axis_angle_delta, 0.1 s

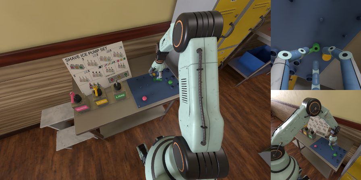R 502 -176 61, 0 0 -100, 100 0 0, 38, tips 0 -27 147, 23 13 146, -24 13 147. Base. Head -21 57. Camera 38 185 703, 51 -20 -84, -36 -93 0

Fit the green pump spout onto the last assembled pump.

position: -0.1 0.0 -0.8; gripper: 3.9; thumb: 0.0 -0.1 0.0; index: 0.0 0.0 0.0; middle: 0.0 0.0 0.0
base: 0.0 0.0 0.0
